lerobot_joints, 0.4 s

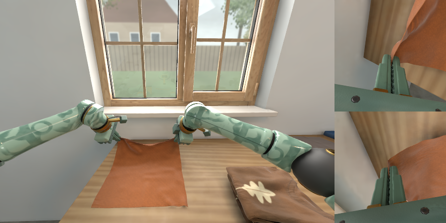R joints 114 19 -78 76 92 -83 -14, 754 -44 889, 56 26 -79, -81 -2 -58, 2. L joints 116 42 -81 83 -132 84 -73, 758 241 890, 58 -10 -81, -81 0 -58, 2. Torso joints 104. Base. Head 0 17. Camera 281 0 1175, 95 0 -30, 0 -100 0
{"right_j1.pos": 113.8, "right_j2.pos": 19.4, "right_j3.pos": -77.9, "right_j4.pos": 76.3, "right_j5.pos": 92.2, "right_j6.pos": -83.1, "right_j7.pos": -13.8, "right_grip.pos": 2, "left_j1.pos": 116.1, "left_j2.pos": 41.8, "left_j3.pos": -81.0, "left_j4.pos": 83.1, "left_j5.pos": -131.8, "left_j6.pos": 83.9, "left_j7.pos": -73.0, "left_grip.pos": 2, "t1.pos": 103.7, "forward.pos": 0.0, "left.pos": 0.0, "turn_left.pos": 0.0, "pan.pos": 0.1, "tilt.pos": 17.3}

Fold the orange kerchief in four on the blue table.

{"right_j1.pos": 113.8, "right_j2.pos": 19.8, "right_j3.pos": -78.0, "right_j4.pos": 77.5, "right_j5.pos": 92.2, "right_j6.pos": -83.3, "right_j7.pos": -12.9, "right_grip.pos": 0, "left_j1.pos": 116.4, "left_j2.pos": 42.0, "left_j3.pos": -81.1, "left_j4.pos": 83.5, "left_j5.pos": -131.6, "left_j6.pos": 84.5, "left_j7.pos": -73.1, "left_grip.pos": 0, "t1.pos": 103.7, "forward.pos": 0.0, "left.pos": 0.0, "turn_left.pos": 0.0, "pan.pos": 0.0, "tilt.pos": 17.4}
